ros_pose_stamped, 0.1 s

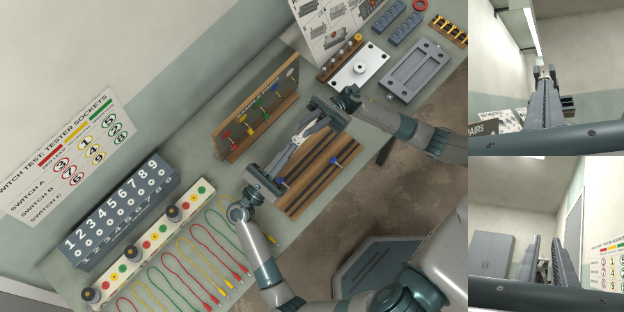R 568 17 331, 0 83 56, 100 0 0, 20. L 567 61 290, 0 -87 50, -100 0 0, 1. Base. Camera 185 508 1813, 30 -19 -94, -71 -70 -8
right_pose: {position: {x: 0.5677, y: 0.0169, z: 0.3311}, orientation: {x: -0.332, y: -0.332, z: -0.624, w: 0.624}}
right_gripper: {position: 0.0199}
left_pose: {position: {x: 0.5667, y: 0.0610, z: 0.2903}, orientation: {x: 0.354, y: -0.354, z: 0.610, w: 0.614}}
left_gripper: {position: 0.0010}
base: {forward: 0.0000, left: 0.0000, turn_left: 0.000}

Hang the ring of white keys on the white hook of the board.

right_pose: {position: {x: 0.5637, y: -0.0287, z: 0.3039}, orientation: {x: -0.324, y: -0.382, z: -0.614, w: 0.610}}
left_pose: {position: {x: 0.5697, y: 0.0514, z: 0.2862}, orientation: {x: 0.380, y: -0.380, z: 0.598, w: 0.594}}
left_gripper: {position: 0.0000}
